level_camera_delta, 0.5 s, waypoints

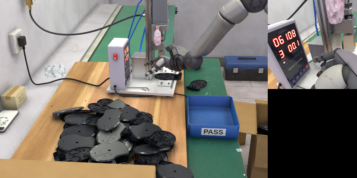R 32 553 1310, -89 46 -1, -2 0 100, 61, tips 13 -11 103, 13 89 104, 5 37 63, -9 34 56. Camera 670, -1 44 90, 100 3 0

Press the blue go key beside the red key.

R478536512501500477499t500500500i500500500m500500500r500500500
